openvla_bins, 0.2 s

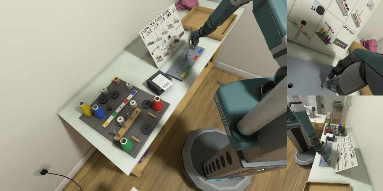R 373 -376 1117, 18 52 83, -33 -77 55, 4, tips 16 36 124, 21 55 125, 4 55 125. Base. Camera 1636, -11 -54 -83

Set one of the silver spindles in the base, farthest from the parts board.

128 130 131 128 128 128 0 128 128 128 128 128 128 128 128 128 128 128 128
